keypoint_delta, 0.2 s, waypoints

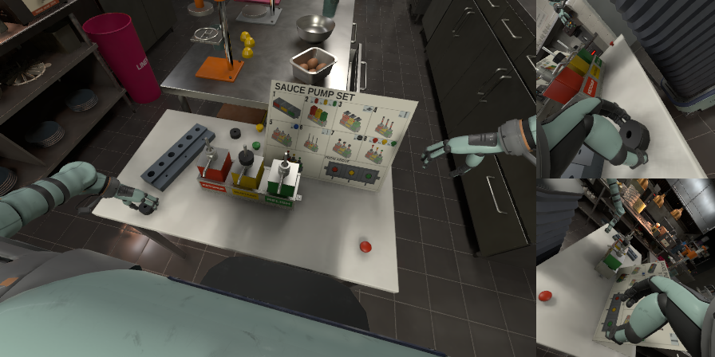R 394 416 287, 0 100 0, -88 0 48, 44, tips 12 11 105, 18 67 106, 3 67 106. L -420 683 315, 0 100 0, -100 0 -8, 49, tips 13 -7 105, 20 -70 106, 5 -67 106. Base. Head 14 57. Camera 704, 0 85 53, 100 0 0

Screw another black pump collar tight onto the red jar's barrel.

R500500500504500498496500502t500500500i500500500m500500500 L500500500507500500492500500t500496500i500504500m500505500 B500500500 E495500
